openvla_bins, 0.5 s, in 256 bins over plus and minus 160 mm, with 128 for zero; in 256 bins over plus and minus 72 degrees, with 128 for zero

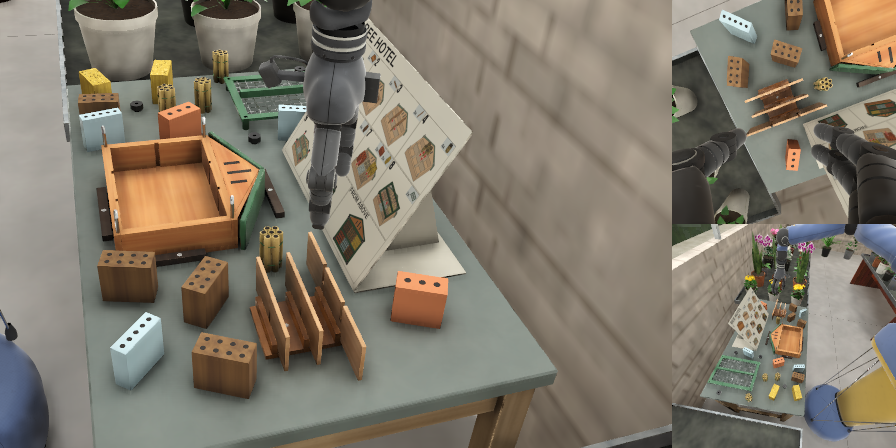R -12 -52 916, -8 78 62, 12 -61 78, 86, tips 0 -61 177, 15 48 178, -15 48 178. Base. Camera 754, 7 -80 -60

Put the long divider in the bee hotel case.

132 150 146 133 82 92 78 128 142 128 128 114 128 128 114 128 128 128 128
